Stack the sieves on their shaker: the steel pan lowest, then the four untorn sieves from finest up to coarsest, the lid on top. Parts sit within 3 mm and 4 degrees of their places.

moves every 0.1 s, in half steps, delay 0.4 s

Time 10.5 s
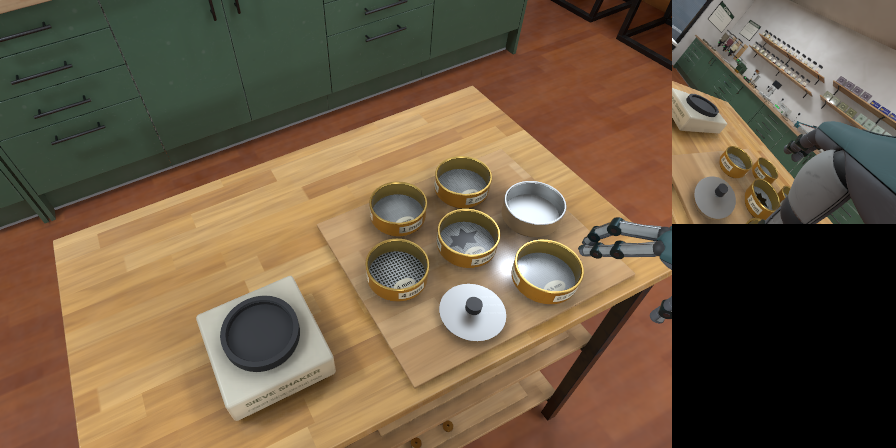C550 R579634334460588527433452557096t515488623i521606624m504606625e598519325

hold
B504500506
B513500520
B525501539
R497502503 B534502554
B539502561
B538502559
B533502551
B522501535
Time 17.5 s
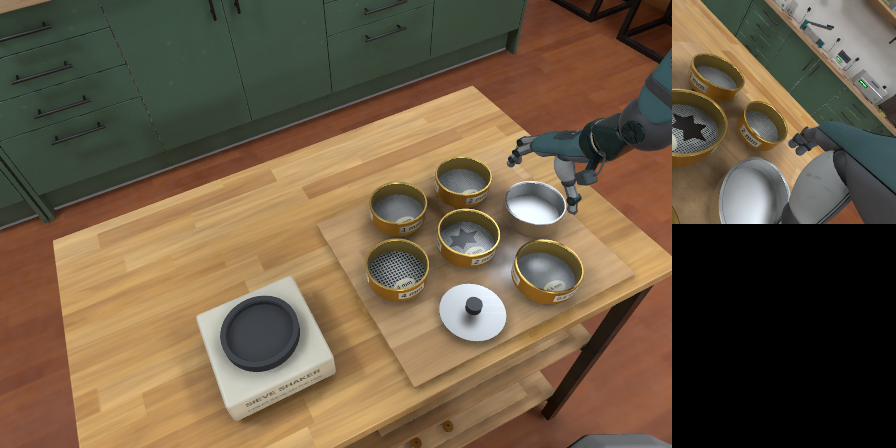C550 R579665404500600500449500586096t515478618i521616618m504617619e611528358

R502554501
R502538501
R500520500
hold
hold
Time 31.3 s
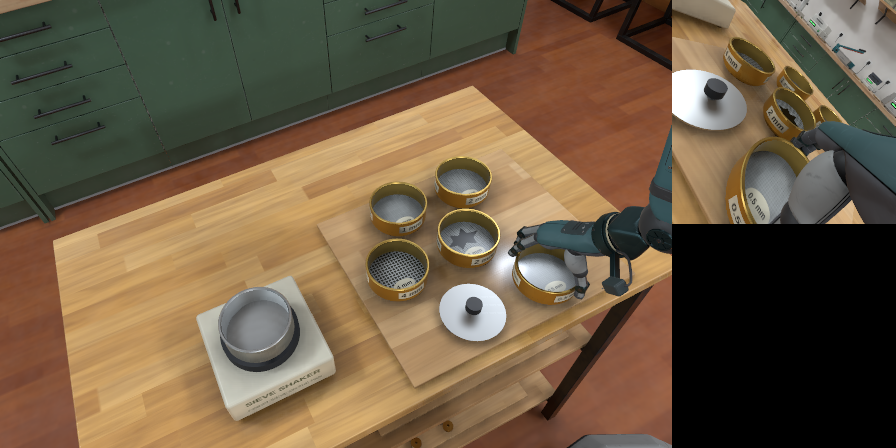C550 R576681370500600500433500574096t516488622i522610622m504604625e595540355

R487426498500498500500
R468416494500492500500
R445414485500486500500
R424424481500482500500
R407438477500480500500
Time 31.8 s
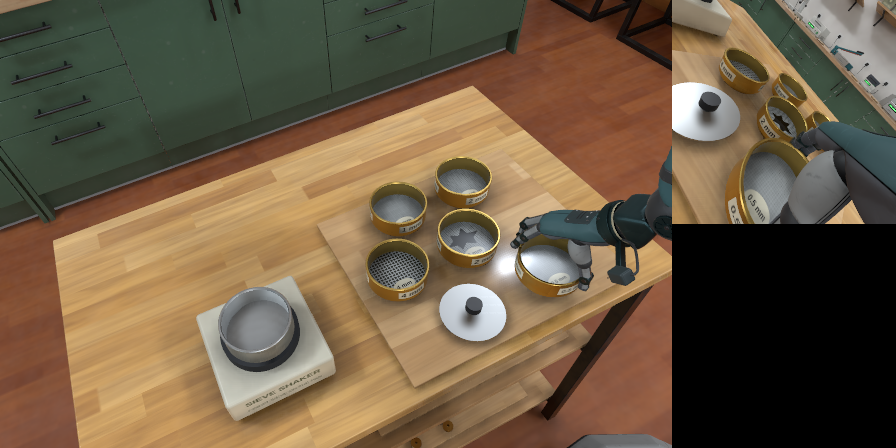C550 R576672370500600500432500574096t515487622i521609623m504603626e597534352

R398454474500478500500
R394464471500480500500
R391472469500480500500
R388478470499482502500
R389482468499482502500
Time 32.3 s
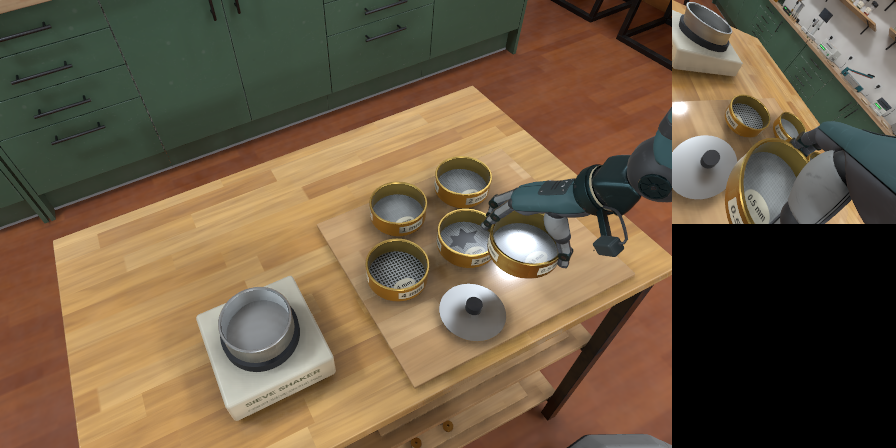C550 R558654366500600500423500563096t515487622i521609623m504603626e600516338

R389484468500482500500
R389488468500484500500
R388490470499486502500
R388492470501486503500
R390494471501486503500
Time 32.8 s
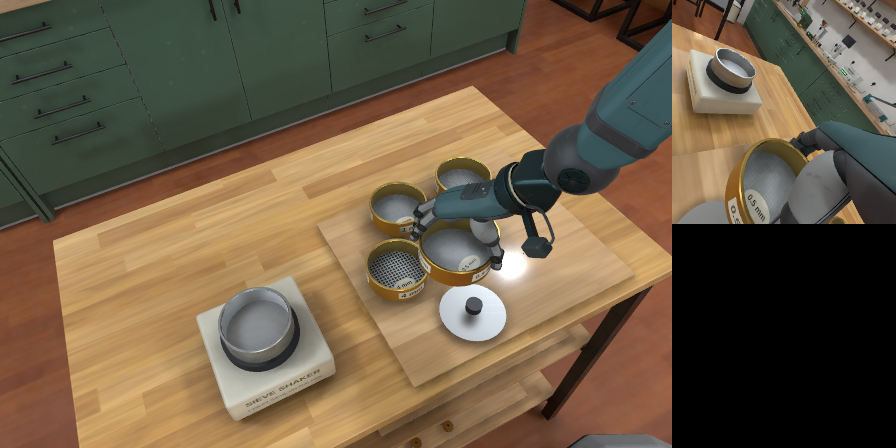C550 R531648359501600500413500549096t515487622i521609623m504603626e594516329

R391496469501488503500
R391496469499488502500
R390498471500488500500
R390500471502490501500i499486504m501492501
R394500471501490503500
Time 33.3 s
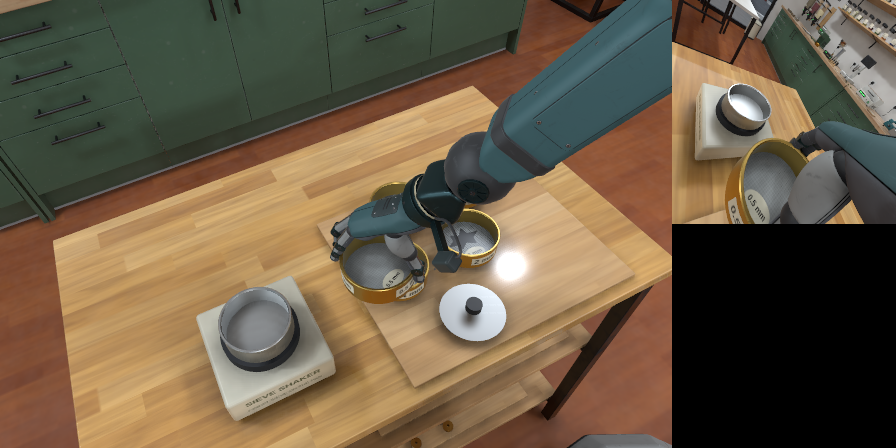C550 R502646352501600500407501537096t515487622i521609623m504603626e584525324

R404500475501492503500
R418500479501494503500
R432500484501496503500
R449500486501496503500
R466500490
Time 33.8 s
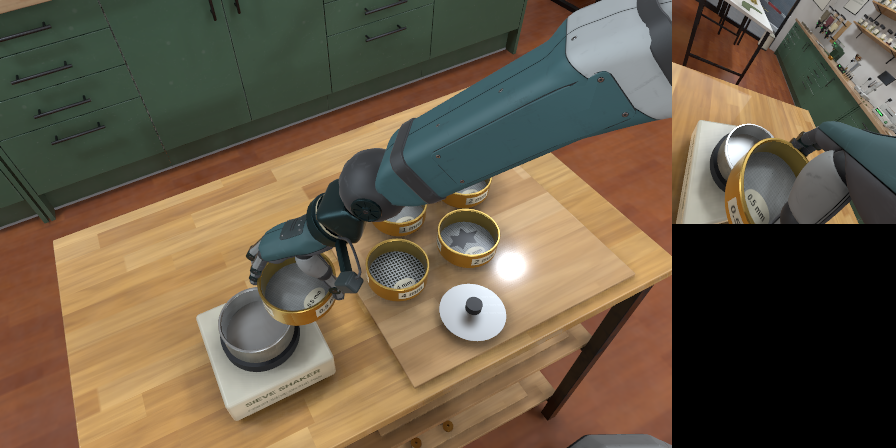C550 R474646344501600500404501528096t515487622i521608623m504603626e573540320

R482500495
hold
hold
hold
R500498500500500500500
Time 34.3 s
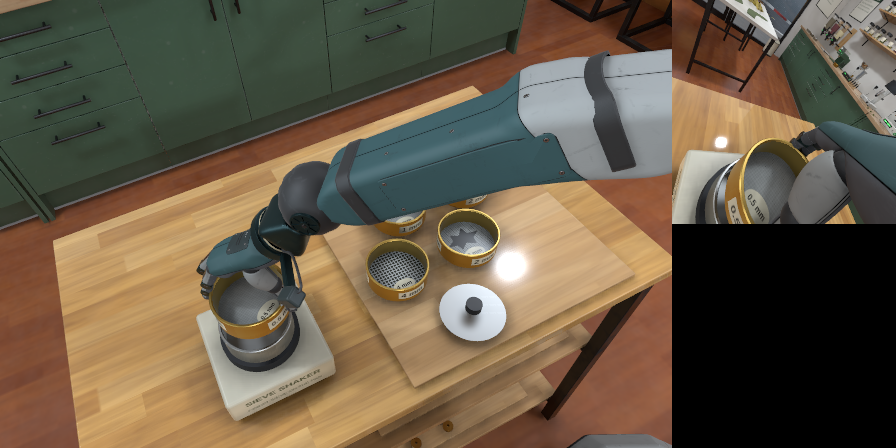C550 R460646340500600500403500524096t515487622i521608623m504603626e567556318

hold
R500508500
R498518499
R498526499
R500528500
R502524501
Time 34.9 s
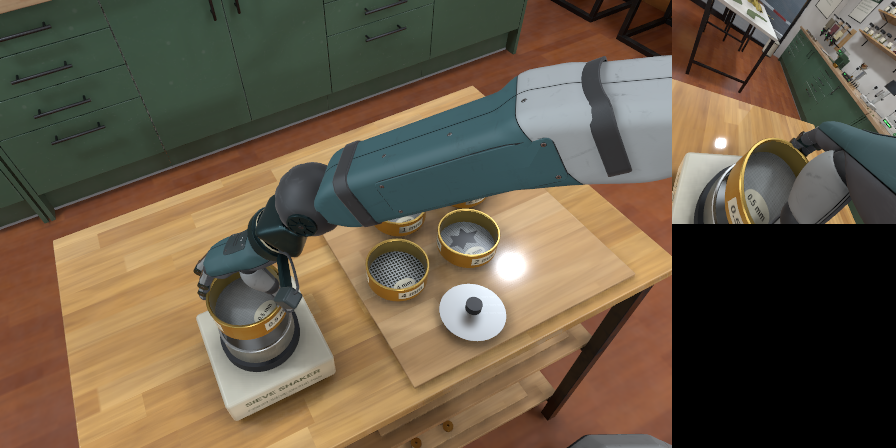C550 R459646340500600500403500524096t515487622i521608623m504603626e566557317

R503522499
R500516500
R500510500
hold
hold
